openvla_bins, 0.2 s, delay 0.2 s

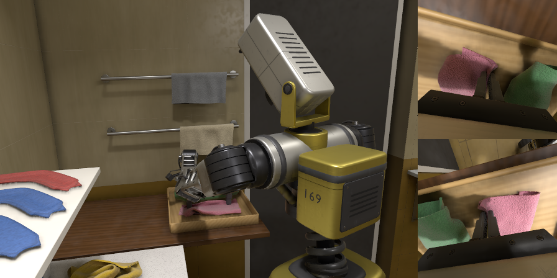R 84 266 1269, -2 98 22, 17 22 -96, 5. L -83 276 1247, -2 97 22, -17 -23 96, 7. Base. Camera 571, -3 -97 -23

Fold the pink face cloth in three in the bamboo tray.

128 125 127 128 128 127 14 128 125 127 129 127 127 10 128 128 128
